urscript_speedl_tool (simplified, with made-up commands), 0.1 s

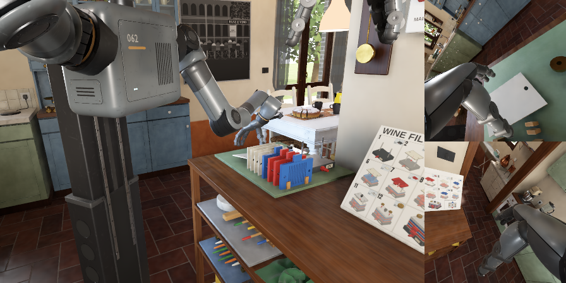R 173 -22 401, 0 100 0, 90 0 -43, 96, tips 17 -13 122, 29 106 123, 6 107 125, -18 107 121. L 174 417 1246, -10 98 -17, 72 -5 -69, 96, tips 17 17 119, 30 -110 121, 6 -112 122, -18 -111 119. Base. Camera 499, -1 30 95, 100 3 0

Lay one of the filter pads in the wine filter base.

right: speedl(in_tool([0.000, 0.000, 0.000, 0.00, 0.00, 0.00]), a=5)
right: rq_move(0)
right: set_thumb([0.000, 0.000, 0.000])
right: set_index([0.000, 0.000, 0.000])
right: set_middle([0.000, 0.000, 0.000])
right: set_ring([0.000, 0.000, 0.000])
left: speedl(in_tool([-0.011, 0.003, 0.020, 0.00, 0.00, 0.00]), a=5)
left: rq_move(0)
left: set_thumb([0.000, 0.000, 0.000])
left: set_index([0.000, 0.000, 0.000])
left: set_middle([0.000, 0.000, 0.000])
left: set_ring([0.000, 0.000, 0.000])
set_base([0.000, 0.000, 0.00])
